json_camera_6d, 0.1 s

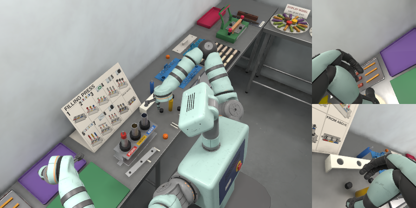R 7 -3 1349, 0 66 75, -15 -74 66, 49, tips 13 9 105, 20 70 105, 6 70 105. L -358 270 895, 0 66 75, 94 26 -24, 21, tips 14 -16 90, 14 -62 92, 5 -37 63. Base. Camera 1181, 0 -67 -75
{"right": {"position": [0.007, -0.003, 1.349], "rotation": [-0.989, 0.111, -0.099, -0.149, -0.740, 0.656], "gripper": 0.049, "thumb": [0.013, 0.009, 0.105], "index": [0.020, 0.070, 0.105], "middle": [0.006, 0.070, 0.105]}, "left": {"position": [-0.358, 0.270, 0.895], "rotation": [0.355, -0.699, 0.622, 0.935, 0.264, -0.236], "gripper": 0.021, "thumb": [0.014, -0.016, 0.090], "index": [0.014, -0.062, 0.092], "middle": [0.005, -0.037, 0.063]}, "base": [0.000, 0.000, 0.000]}

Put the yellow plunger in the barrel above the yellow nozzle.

{"right": {"position": [0.037, -0.022, 1.385], "rotation": [-0.989, 0.115, -0.098, -0.151, -0.741, 0.654], "gripper": 0.049, "thumb": [0.013, 0.009, 0.105], "index": [0.020, 0.069, 0.106], "middle": [0.006, 0.070, 0.105]}, "left": {"position": [-0.358, 0.270, 0.895], "rotation": [0.354, -0.697, 0.623, 0.935, 0.264, -0.236], "gripper": 0.021, "thumb": [0.014, -0.016, 0.091], "index": [0.014, -0.062, 0.092], "middle": [0.005, -0.037, 0.063]}, "base": [0.000, 0.000, 0.000]}
